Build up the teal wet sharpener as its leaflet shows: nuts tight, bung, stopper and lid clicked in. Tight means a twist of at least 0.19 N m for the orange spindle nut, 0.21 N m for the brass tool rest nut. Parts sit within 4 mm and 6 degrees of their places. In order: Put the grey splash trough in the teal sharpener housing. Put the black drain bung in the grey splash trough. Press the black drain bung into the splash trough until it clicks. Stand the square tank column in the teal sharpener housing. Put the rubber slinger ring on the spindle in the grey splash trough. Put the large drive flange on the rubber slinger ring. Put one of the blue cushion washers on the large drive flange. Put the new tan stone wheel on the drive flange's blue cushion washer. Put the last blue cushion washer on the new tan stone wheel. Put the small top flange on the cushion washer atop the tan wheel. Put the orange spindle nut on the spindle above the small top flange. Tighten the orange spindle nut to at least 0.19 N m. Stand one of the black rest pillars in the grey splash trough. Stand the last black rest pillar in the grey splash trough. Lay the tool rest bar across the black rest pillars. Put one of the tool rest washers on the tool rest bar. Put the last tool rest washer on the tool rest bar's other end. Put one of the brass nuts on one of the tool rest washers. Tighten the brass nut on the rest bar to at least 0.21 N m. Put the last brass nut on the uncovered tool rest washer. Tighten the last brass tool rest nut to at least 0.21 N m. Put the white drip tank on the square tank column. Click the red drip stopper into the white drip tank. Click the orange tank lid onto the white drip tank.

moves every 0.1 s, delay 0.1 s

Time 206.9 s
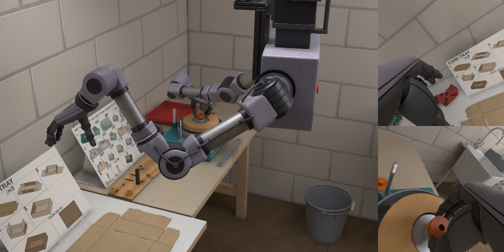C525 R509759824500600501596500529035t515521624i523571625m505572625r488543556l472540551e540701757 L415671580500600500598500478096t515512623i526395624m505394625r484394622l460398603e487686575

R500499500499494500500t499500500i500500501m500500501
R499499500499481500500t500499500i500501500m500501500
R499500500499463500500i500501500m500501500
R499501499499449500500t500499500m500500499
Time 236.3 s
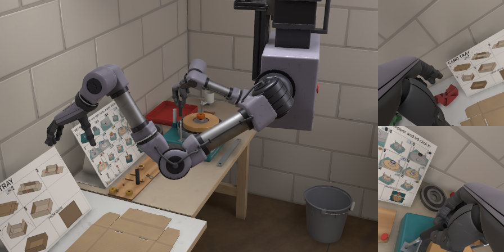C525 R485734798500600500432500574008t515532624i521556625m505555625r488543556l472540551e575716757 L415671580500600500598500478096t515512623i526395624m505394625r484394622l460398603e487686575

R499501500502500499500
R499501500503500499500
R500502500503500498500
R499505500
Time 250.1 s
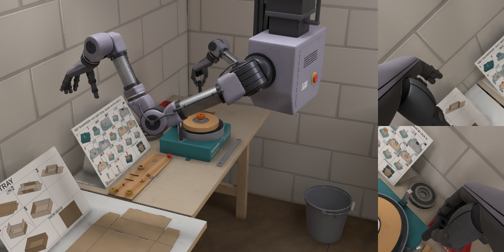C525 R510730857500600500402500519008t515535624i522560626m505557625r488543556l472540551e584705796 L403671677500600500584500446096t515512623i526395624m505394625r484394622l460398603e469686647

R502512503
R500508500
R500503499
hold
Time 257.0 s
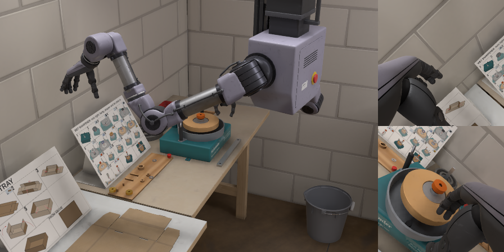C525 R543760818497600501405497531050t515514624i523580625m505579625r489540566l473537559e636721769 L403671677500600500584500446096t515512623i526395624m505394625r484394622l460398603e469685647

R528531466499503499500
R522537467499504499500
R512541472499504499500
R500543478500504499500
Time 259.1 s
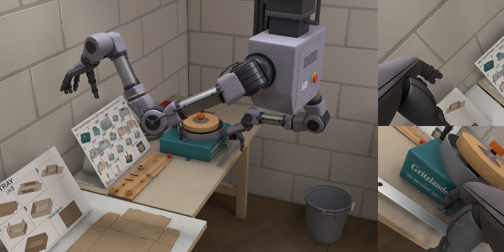C525 R549795801500600500408500539071t515504624i524590625m505590625r489540566l473537559e631729741 L403671677500600500584500446096t515512623i526395624m505394625r484394622l460398603e469686647

R500510500
R500507500
R500503500
hold
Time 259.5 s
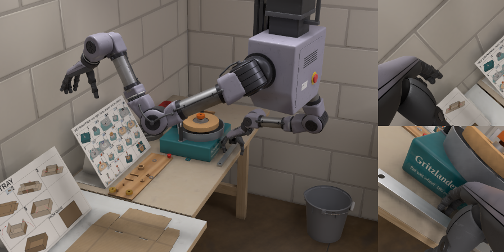C525 R549799801500600500408500539071t515504624i524590625m505590625r489540566l473537559e630729741 L403671677500600500584500446096t515512623i526395624m505394625r484394622l460398603e469686647

hold
R503501499
R505501498
R507501497
R507501497
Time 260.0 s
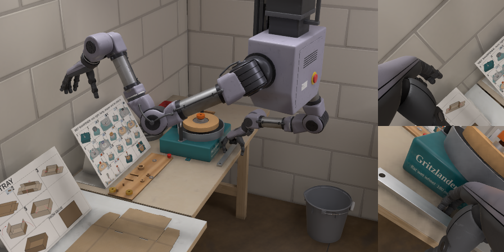C525 R550799801499600500408499539072t515504624i524590625m505591625r489540566l473537559e631729740 L403671677500600500584500446096t515512623i526395624m505394625r484394622l460398603e469686647

R507501497m500498501
R506501497
R504501498i500499500
R502501499500501499500i500498500m500496500
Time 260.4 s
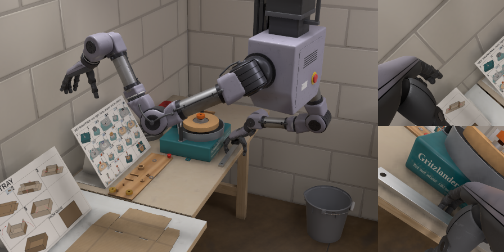C525 R552799800499600500408499539073t515504624i525591625m505592626r489540566l473537559e634728740 L403671677500600500584500446096t515512623i526395624m505394625r484394622l460398603e469686647

R499502500
R497502501m500496500
hold
R499501500
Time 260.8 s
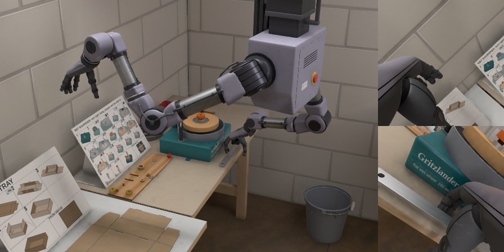C525 R552799800500600500408500540070t515504624i524589625m505588625r489540566l473537559e632729740 L403671677500600500584500446096t515512623i526395624m505394625r484394622l460398603e469686647

Ri500501500
hold
Rm500500501
R502501498m500501500
R504501497
R504502498
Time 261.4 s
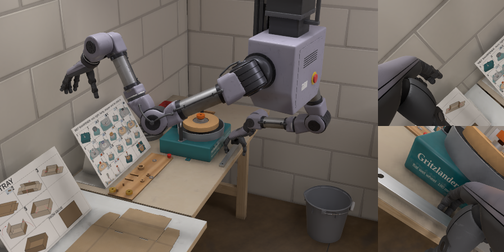C525 R552799800500600500408500540071t515504624i524590625m505590625r489540566l473537559e633728739 L403671677500600500584500446096t515512623i526395624m505394625r484394622l460398603e469686647

Rm500499500
R499501501
R497501501
hold
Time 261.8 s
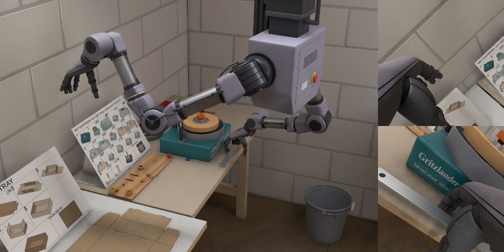C525 R552799800500600500408500540071t515504624i524590625m505590625r489540566l473537559e633729739 L403671677500600500584500446096t515512623i526395624m505394625r484394622l460398603e469686647

hold
hold
R498501501t500504500i500495500m500496500
R497501501t500508500i499492500m500493500
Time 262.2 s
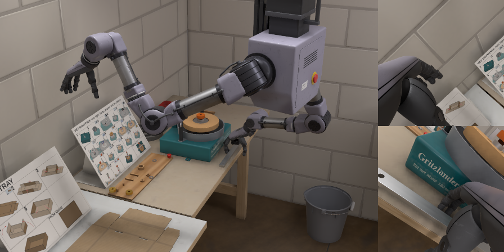C525 R552799800500600500408500540069t515504624i524589625m505588625r489540566l473537559e632729739 L403671677500600500584500446096t515512623i526395624m505394625r484394622l460398603e469686647

R496501502t500511500i499489500m500490500
R497501501500499500500t500512500i499489500m500488500
R498501501t500511500i499489500m500488500
R498501501t500501500i500499500m500500501
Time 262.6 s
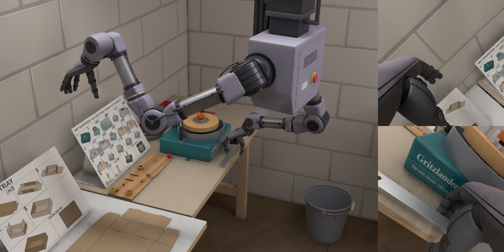C525 R550799800499600500408499539044t515518624i523577625m505576625r489540566l473537559e631729740 L403671677500600500584500446096t515512623i526395624m505394625r484394622l460398603e469686647

R498501501t501510499i500496500m500498499r500500498l500500498
R498501501t502522494i499491498m500493497r500500497
R497501502t503537487i498480495m500482494r500500497l500500497
R497501502t503530489i498480496m500482495r500500497
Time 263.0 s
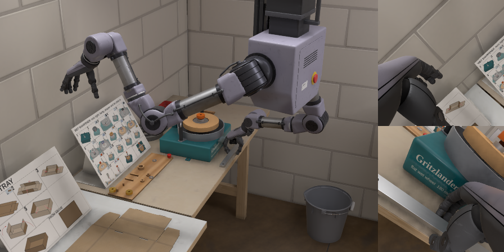C525 R549799801500600500408500539019t516535621i522569624m505569623r489540563l473537557e630729741 L403671677500600500584500446096t515512623i526395624m505394625r484394622l460398603e469686647

R497500501t499486504i500502502m500502503r500500503l500500502
R497500501500499500500t499483504i500504502
R497501502t498483504m500505503
R497501502t499491501i501506501m500503501
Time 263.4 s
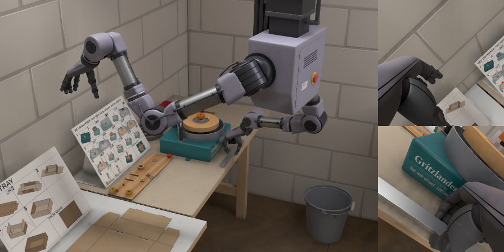C525 R548799801500600500408500538033t515521625i522568625m505570625r489540566l473537559e629730741 L403671677500600500584500446096t515512623i526395624m505394625r484394622l460398603e469685647

R497501501t500501500
R497501501i500505501
Ri500505501
R498501500t500502500m500503501
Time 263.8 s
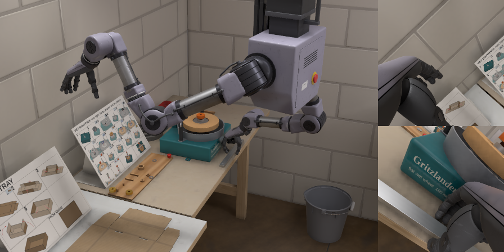C525 R547799802500600500408499538035t515522625i523571626m505571626r489540566l473537559e628730742 L403671677500600500584500446096t515512623i526395624m505394625r484394622l460398603e469686647

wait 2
Rt500505500i500496500m500496500
Rt500507500i499494500m500494500
Ri499493500
Rt500509499i499492499m500494499
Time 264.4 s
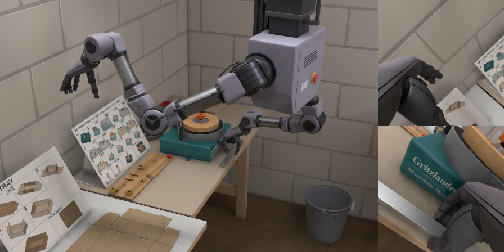C525 R547799802500600500408500538030t515522626i522567626m505566626r489540566l473537559e628730741 L403671677500600500584500446096t515512623i526395624m505394625r484394622l460398603e469686647

Rt500510499i499492500m500494500
R499502500500500500500i499493500
Rt500510499i500499500m500495500
Rt501512499m500494500
